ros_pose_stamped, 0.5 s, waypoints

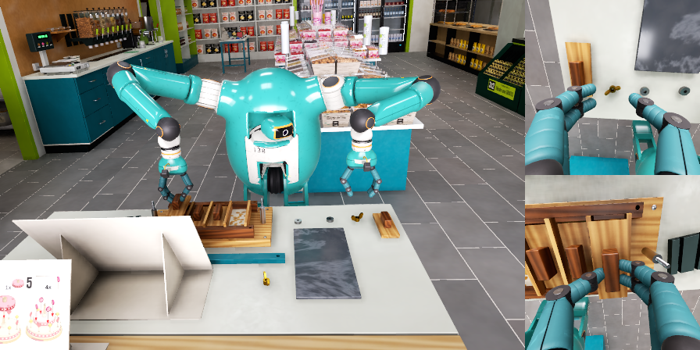R 388 -309 125, 0 -4 -100, 0 -100 4, 15, tips 0 -18 144, 12 15 146, -12 15 146. L 386 288 129, -1 2 -100, 0 -100 -2, 46, tips 0 32 145, 12 -31 147, -12 -31 147. Base. Camera 1518 65 696, -91 -7 -40, -5 100 -5
right_pose: {position: {x: 0.3880, y: -0.3094, z: 0.1255}, orientation: {x: 1.000, y: 0.000, z: 0.000, w: 0.018}}
right_gripper: {position: 0.0154}
right_thumb: {thumb_x: 0.0000, thumb_y: -0.0178, thumb_z: 0.1445}
right_index: {index_x: 0.0115, index_y: 0.0145, index_z: 0.1463}
right_middle: {middle_x: -0.0115, middle_y: 0.0148, middle_z: 0.1458}
left_pose: {position: {x: 0.3859, y: 0.2875, z: 0.1286}, orientation: {x: -1.000, y: 0.002, z: 0.003, w: 0.012}}
left_gripper: {position: 0.0457}
left_thumb: {thumb_x: 0.0000, thumb_y: 0.0319, thumb_z: 0.1452}
left_index: {index_x: 0.0115, index_y: -0.0310, index_z: 0.1469}
left_middle: {middle_x: -0.0115, middle_y: -0.0309, middle_z: 0.1466}
base: {forward: 0.0000, left: 0.0000, turn_left: 0.000}

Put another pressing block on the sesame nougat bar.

right_pose: {position: {x: 0.3881, y: -0.3096, z: 0.1257}, orientation: {x: 1.000, y: 0.000, z: 0.001, w: 0.017}}
right_gripper: {position: 0.0004}
right_thumb: {thumb_x: 0.0000, thumb_y: 0.0136, thumb_z: 0.1269}
right_index: {index_x: 0.0115, index_y: -0.0115, index_z: 0.1333}
right_middle: {middle_x: -0.0115, middle_y: -0.0092, middle_z: 0.1339}
left_pose: {position: {x: 0.3879, y: 0.3730, z: 0.0852}, orientation: {x: -1.000, y: 0.004, z: 0.004, w: 0.020}}
left_gripper: {position: 0.0456}
left_thumb: {thumb_x: 0.0000, thumb_y: 0.0312, thumb_z: 0.1456}
left_index: {index_x: 0.0115, index_y: -0.0311, index_z: 0.1468}
left_middle: {middle_x: -0.0115, middle_y: -0.0310, middle_z: 0.1465}
